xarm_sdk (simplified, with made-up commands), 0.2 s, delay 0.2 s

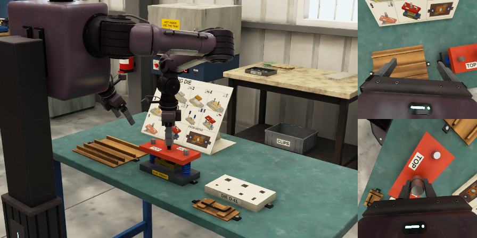R 403 -114 138, 1 0 -100, 78 63 1, 33. L 412 134 169, 49 -13 -86, -26 -97 0, 110. Base. Camera -762 -1141 724, 73 61 -31, 64 -76 0
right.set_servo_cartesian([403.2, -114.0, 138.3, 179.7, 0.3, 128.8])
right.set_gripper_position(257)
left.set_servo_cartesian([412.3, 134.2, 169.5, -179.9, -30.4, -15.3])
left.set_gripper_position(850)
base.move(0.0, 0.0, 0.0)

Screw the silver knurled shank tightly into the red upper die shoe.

right.set_servo_cartesian([403.0, -115.0, 137.4, 180.2, 0.3, 128.8])
right.set_gripper_position(0)
left.set_servo_cartesian([412.2, 134.4, 169.5, -179.8, -30.4, -15.3])
